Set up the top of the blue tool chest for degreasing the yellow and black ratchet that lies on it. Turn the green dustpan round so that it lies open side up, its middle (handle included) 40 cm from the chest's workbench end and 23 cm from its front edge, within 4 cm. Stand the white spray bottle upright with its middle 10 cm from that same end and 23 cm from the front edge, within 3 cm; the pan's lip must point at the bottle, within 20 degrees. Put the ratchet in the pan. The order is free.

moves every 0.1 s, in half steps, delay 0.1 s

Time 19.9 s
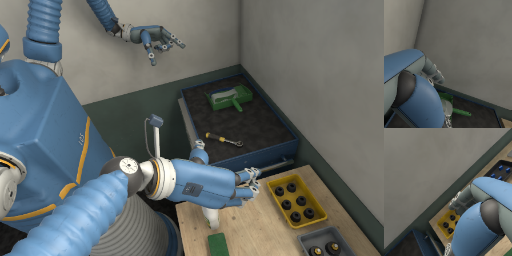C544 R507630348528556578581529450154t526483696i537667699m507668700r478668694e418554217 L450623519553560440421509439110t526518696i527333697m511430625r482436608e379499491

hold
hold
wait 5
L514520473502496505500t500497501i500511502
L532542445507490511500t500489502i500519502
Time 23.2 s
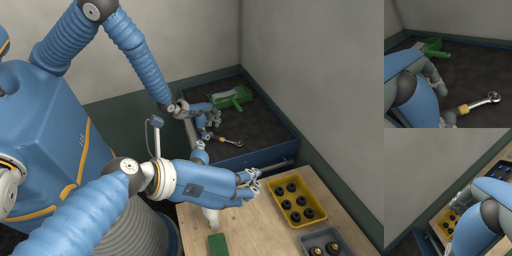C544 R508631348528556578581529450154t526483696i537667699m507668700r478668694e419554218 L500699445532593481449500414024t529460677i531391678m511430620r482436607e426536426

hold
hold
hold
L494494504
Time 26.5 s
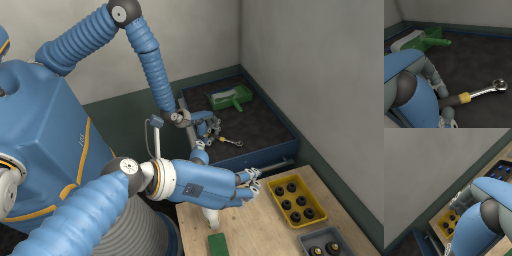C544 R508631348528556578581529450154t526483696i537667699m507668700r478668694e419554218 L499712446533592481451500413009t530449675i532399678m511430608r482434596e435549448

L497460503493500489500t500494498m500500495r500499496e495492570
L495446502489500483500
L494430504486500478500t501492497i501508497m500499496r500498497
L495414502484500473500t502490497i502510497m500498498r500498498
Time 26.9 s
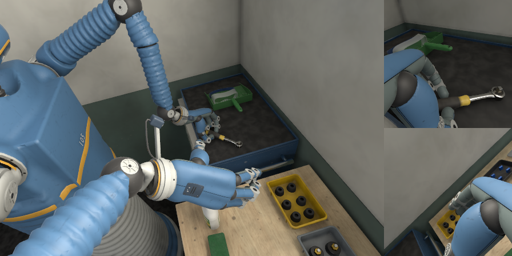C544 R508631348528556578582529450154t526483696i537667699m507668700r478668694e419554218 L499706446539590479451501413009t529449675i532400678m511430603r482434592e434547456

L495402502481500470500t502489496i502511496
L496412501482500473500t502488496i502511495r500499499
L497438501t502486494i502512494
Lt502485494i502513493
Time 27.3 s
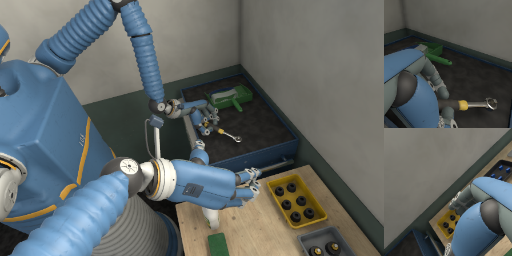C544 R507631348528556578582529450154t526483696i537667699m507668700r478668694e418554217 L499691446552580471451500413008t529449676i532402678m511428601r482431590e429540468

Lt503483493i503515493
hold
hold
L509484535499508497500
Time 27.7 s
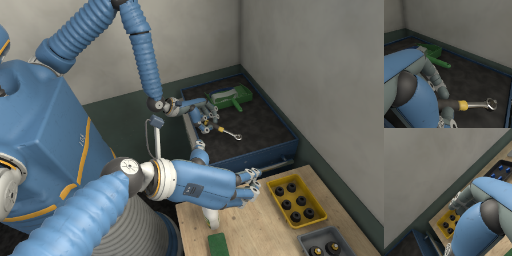C544 R508631348528556578581529450154t526483696i537667699m507668700r478668694e418554218 L500690446553579470451500413008t529448676i532402678m511428601r482431590e429540469

L521474569501514498500
L537462606501520496500
L543458625503524499500
L547456635503526499500
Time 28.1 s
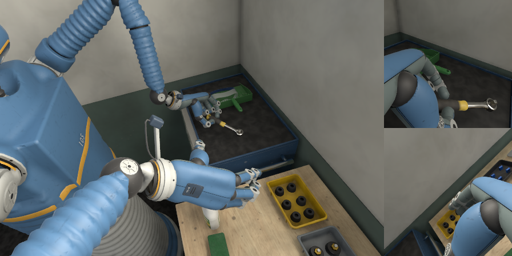C544 R508631348528556578582529450154t526483696i537667699m507668700r478668694e419554218 L505686458551579466443501417008t529449676i532402678m511428601r482431590e424537482

L548456637504528499500
L548460637505526498500
L550464638505526498500
L552472638505526498500
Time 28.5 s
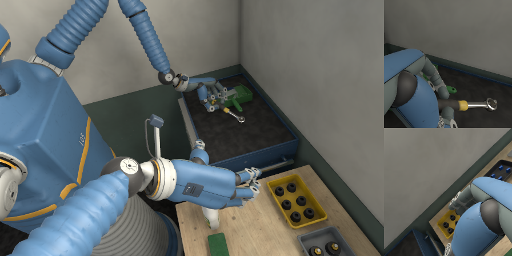C544 R508631348528556578582529450154t526483696i537667699m507668700r478668694e418555217 L512681478544580460431502428008t529449676i532402678m511428601r482431590e413535502

L553478641505526498500
L555486642505526498500
L554490644506526496500
L557494642504526495500
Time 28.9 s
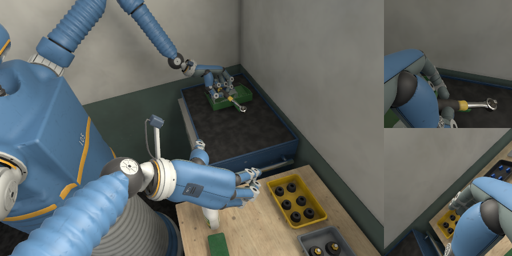C544 R508631348528556578582529450154t526483696i537667699m507668700r478668694e418555217 L521679498537582455420503440008t529449676i532402678m511428601r482431590e402542522

L557496642504524495500
L552500637506522496500
L548502635506520494500
L545506634508518494500e466664567
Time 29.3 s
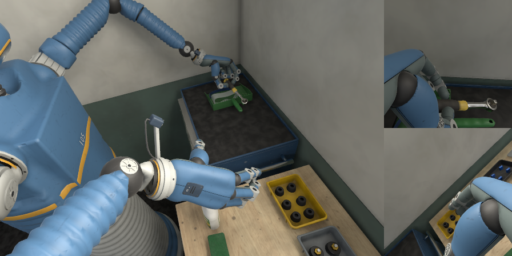C544 R508631348528556578581529450154t526483696i537667699m507668700r478668694e418555217 L530680518528583452412503454008t529449676i532402678m511428601r482431590e391564541

L543514638510516495500e491656537
L540524636514514496500e520638509
L536536629518512498500
L530546616520508498500
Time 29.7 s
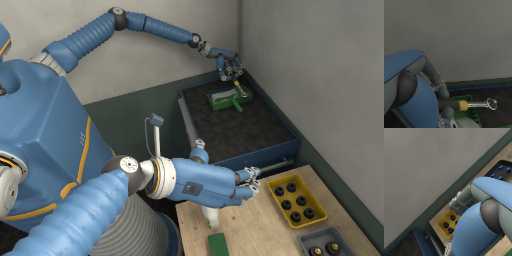C544 R508631349528557577581528449154t526483696i537667699m507668700r478668694e418555217 L536684539521587455407504464008t529449676i533402678m511428601r482431590e391585545

L524548597519504500500
L514538568517502500500
R497496497 L506524538
hold
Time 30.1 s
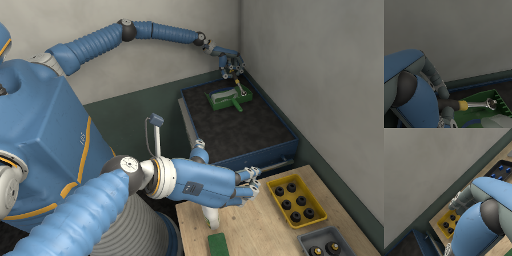C544 R508631349528557577581528449154t526483696i537667699m507668700r478668694e418555217 L539691553518590461406505468008t529448676i533402678m511428601r482431590e396594542

hold
hold
hold
L499524496502498501500t504483493
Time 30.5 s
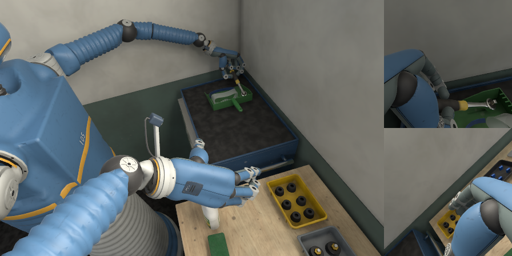C544 R507630349528557577581529449154t526483696i537667699m507668700r478668694e418555217 L539692554520591464406507467008t529448676i533402678m511428601r482431590e397595541

L499554496504498501500
R497498497 L498580495506498502500
L498586495
L498576495506500500500
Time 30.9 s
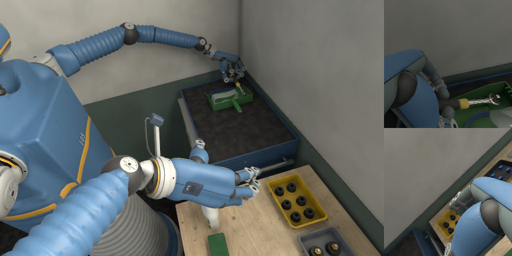C544 R508631349528557577581529449154t526483696i537667699m507668700r478668694e418555217 L540702554519592466406507467007t530448676i533402678m511428601r482431590e400601539

L495560496
L496536494
hold
hold
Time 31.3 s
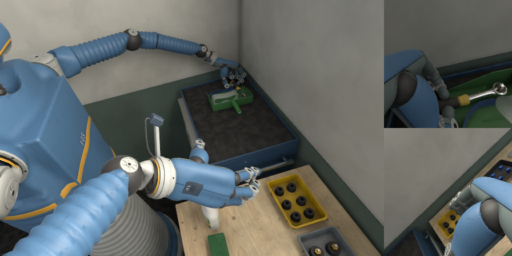C544 R507630349528556578581528450154t526483696i537667699m507668700r478668694e418555217 L540709554519592467406507467007t531448676i533402678m511428601r482431590e401606537

hold
L495506496502500501500
hold
hold
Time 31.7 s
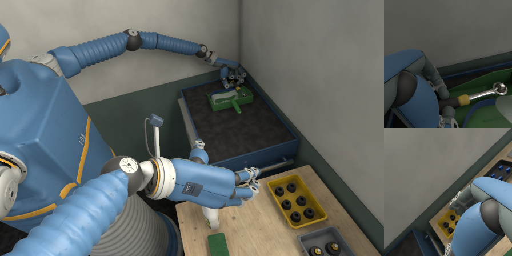C544 R507631348528556578581529450154t526483696i537667699m507668700r478668694e418555217 L540709554519593468406508467007t531448676i533402678m511428601r482431590e401606537

R497508484495488496500t500508502i500492501m500492500r500492500 L495506496502500501500t501492497i501507497
R495520471492474493500t500511502i500489501m500488500r500488500e468562464 L495502496t500499500i500501500
R495532460489464490500t500510501i500487501m500488500r500488500e452604443 L495480496t500502500i500499500
R495536454489460490500t500512500i500489500m500488500r500488500e445630439 L496452494t500503500i500497500
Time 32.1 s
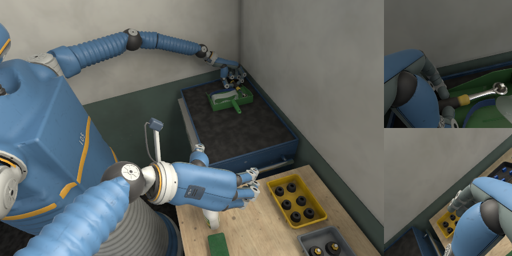C544 R507633347523558578586525455140t527492698i537657700m507659700r478659694e416557215 L540709554519593468406507467008t531448676i533402678m511428601r482431590e401605537

R493536453487458487500t500510500i500488500m500488500r500488500e446640448 L496416492t500504500i500496500
R490534454487460487500t500511500i500489500m500488500r500488500e450640460 L496384488500498500500t500508500i499492500m500501504r500502504
R488534456487458487500t500511500i500489500m500488500r500488500 L497374467501496498500t499507500m500502511r500502508
R490534456487460487500t500510500i500489500m500488500r500488500 L496378444499492496500i499495500m500503512r500502508
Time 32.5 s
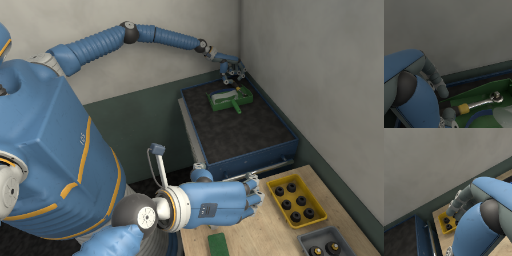C544 R505640340507563577596517478110t527506698i537641700m507642700r478643694e404588204 L540695552520593468407509465018t531456676i532394678m511429606r482433594e398592540

R492534455487460487500t500510500i500489500m500488500r500488500e474578491 L498400413498488493500i499498501m500501511r500501509
R492536457487460487500t500510500i500496500m500495500r500495500e481538493 L500424390496484492500m500500507r500501508
R491538459487462487500i500496500m500495500r500496500e491506497 L500450373494482492500m500499505r500501507
R490538461487462487500t500503500i500496500m500498500e500490500 L499464368494480492500r500501504
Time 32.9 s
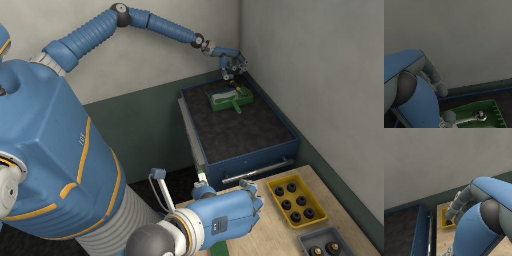C544 R504646333494568573599510499088t527518698i537632700m507632700r478633694e399601202 L541682537529591469411513457021t530458676i531392679m511430618r482435605e399569537

R489540464487464487500t500501500i500497500e508478501 L498476366495480490500
R488542466487462487500t500506500i500497500m500498500 L498482364497478490500m500500501
R487550470487462487500t500499500i500501500m500499500 L499490362497478490500e604416329
R485558476487460487500t500501500 L500498360497476490500
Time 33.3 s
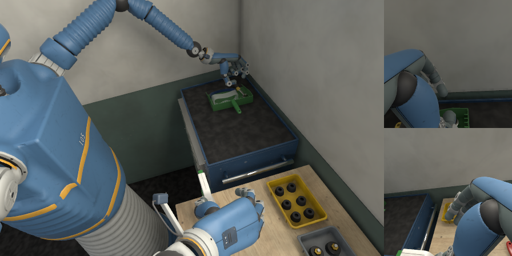C544 R502654327483573566598504521082t527522698i537628700m507629700r478631694e399600202 L542679516540587471418519446021t530458676i531392679m511430619r482435606e412550516

R481572487487464487500t500498500i500501500 L502504361497476490500
R476590502489468488500 L502510359497476490500
R474594519491478490500 L501512363497478490500
R474592531e572430529 L502514367497478490500
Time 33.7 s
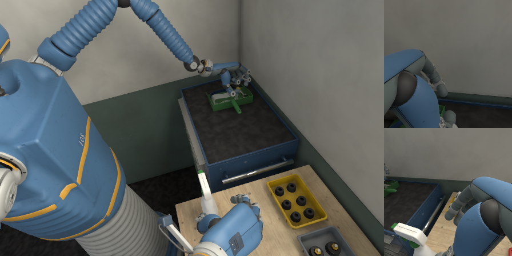C544 R500665326476577559592500538084t527520698i537630700m507629700r478631694e403592204 L543679497548584474427523436021t530458676i531392679m511430619r482435606e422544496

R478572533e562456528 L500514373497480490500
R483544526 L500514377495480490500
L498510396496484492500
R492502506 L499506430498490495500
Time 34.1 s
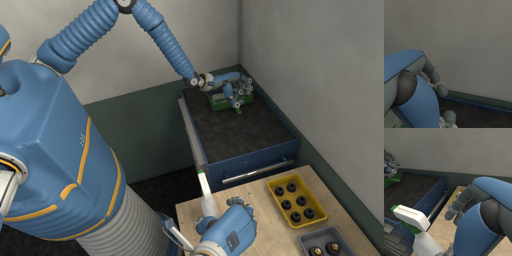C544 R497677330475579556591500541084t527520698i537630700m507629700r478631694e412585207 L544681476557580480438526426021t530458676i531392679m511430619r482435606e431545469

L498502463
hold
hold
hold
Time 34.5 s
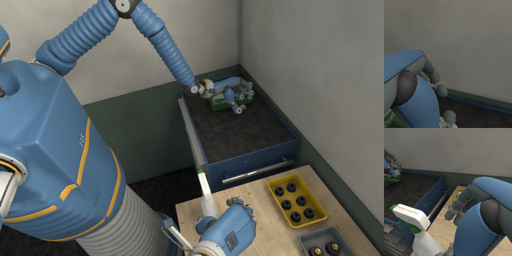C544 R497677330475579556591499541084t527520698i537630700m507629700r478631694e412584207 L545682472558579481439526425021t530458676i531392679m511430619r482435606e433545464

hold
hold
L498496499
L499496497
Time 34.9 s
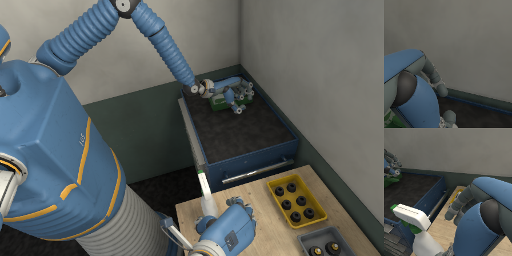C544 R497677330475579556591500541084t527520698i537630700m507629700r478631694e412584207 L545682471558579480439526425021t530458676i531392679m511430619r482435606e433545464

L498496499
hold
hold
hold
Lt500503504i499495506m500500505r500500501
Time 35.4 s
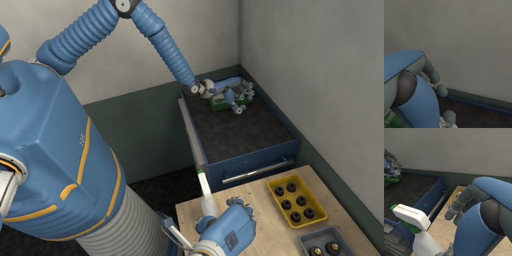C544 R497677330475579556591500541084t527520698i537630700m507629700r478631694e412584207 L545682471558579480439526425021t530458676i531392679m511430619r482435606e433545464

Lt499517516i499477518m499496528r500502518
Lt499537522i502456520m497465563r498488555
Lt498549516i504450511m496426572r496435583
Lt499541505i507467502m498409549r496408569
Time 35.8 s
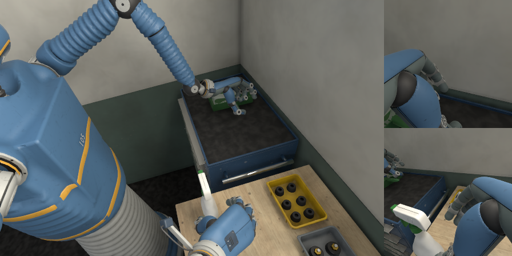C544 R497677330475579556591500541084t527520698i537630700m507629700r478631694e412584207 L545682471558579480439526425093t529493698i532348700m507400682r480423663e433545464

Lt498523499m500433517r499417531
Li503496500m500469501r500452502
Lt499504499m500491499r500479497
Lr500489498
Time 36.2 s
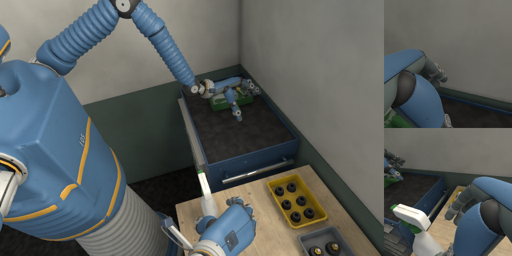C544 R497677330475579556591500541084t527520698i537630700m507629700r478631694e412584207 L545682471558579480439526425154t527515697i537333699m507333700r478336694e433545464

hold
R493496502 L497500501t500497501i500502501m500503500r500503500
R490506509 L496528501t500489501i500511500m500512500r500513500
R487520519e528496512 L489560501500498500500t500489501m500512500
R484534528500502500500e538498518 L465576492500488500500t500488500i500510499m500512500r500512500
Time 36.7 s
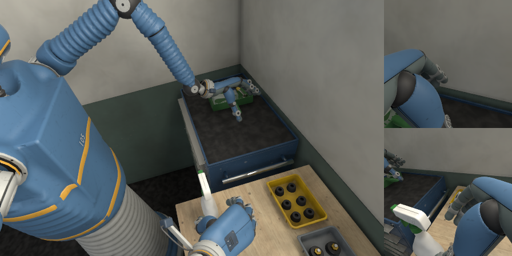C544 R497678331475579556591500541084t527520698i537630700m507629700r478631694e413584208 L545683471558579480439526425143t527510698i537343700m507340699r478340694e434548464

R483540532e540500518 L438566485499474497500t500488500i500510500m500512500r500512500
R482540534e543502521 L416540479501462498500t500487500i500513500m500512500r500513500e519530428
R480540533e545502522 L409518481501454498500t500486500i500513500m500512500r500512500e511516444
R480540533e548500525 L412506486502450501500t500487500i500511500m500512500r500512500e507512462
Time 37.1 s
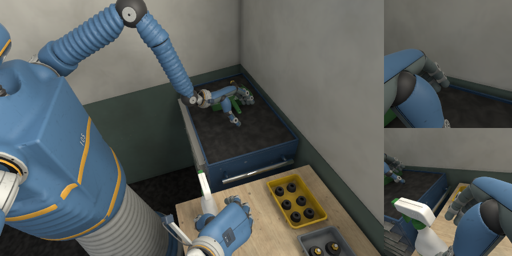C544 R495685335475579556592500540084t527520698i537630700m507629700r478631694e418584210 L536693469561579488450526418113t527495698i536358700m507355699r478355693e437553456

R481540536500504500500e553494529 L417504495499448502500t500488500i500512500m500512500r499500500e506518494
R482542538e566476542 L421504502499448504500t500489500i500512500m500512500e506518500
R482542540e588444562 L425504510499448504500t500490500i500512500m500512500r500495500e507522498
R482538538e610410591 L432502514499454502500t500490500i500511500m500512500e507518492
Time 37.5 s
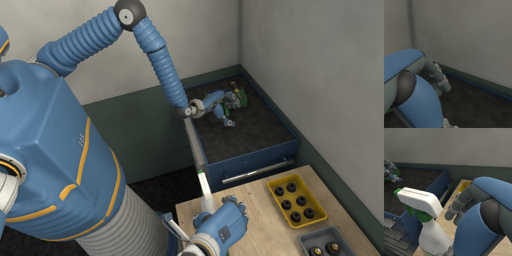C544 R493692340476579557592500539084t527520698i537630700m507629700r478631694e427581216 L524694469562578506475527407083t527480698i536372700m507369700r478357693e437554454

R485530531e612400604 L440500515497460501500t500491500i500505500m500505500e506516487
R485526524498502499500 L445500517497464501500t500498500i501504500m500505500e505516491
R483526524 L443500523497462501500t500499500m500503500r499500500
R483530526 L439498530499456502500t500499500
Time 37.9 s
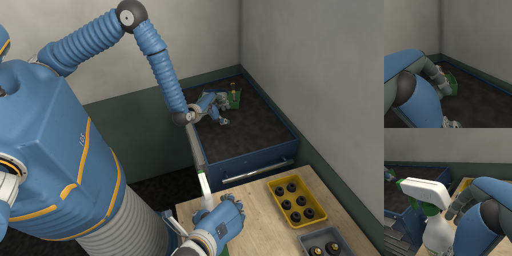C544 R491697345477578558592499538084t527520698i537630700m507629700r478631694e442567230 L515694472559579519496526404067t527472698i537380700m507379700r479356693e438556453

R485530526 L432494538500452500500
R487528525 L432488542500450500500t500497500
R489520519 L451466532499454502500t500499500i500502500m500501500r500501500
L478434514501462503500t500494499i499505499m500503499r500502500
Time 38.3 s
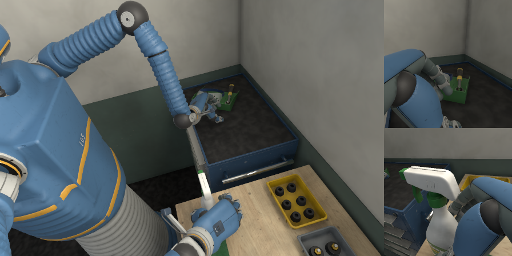C544 R490703348477579557593500538084t527520698i537630700m507629700r478631694e449566238 L505693478552579533521526406063t527470698i537381700m507381699r478356693e438557454

L497418503503462503500t501489498i499507499m500504499r500503500
L500420500502460505500t499500500i500498500m500499500r500507501
L493442514504452506500t499504501r500519500
L485466531504450506500r500518500
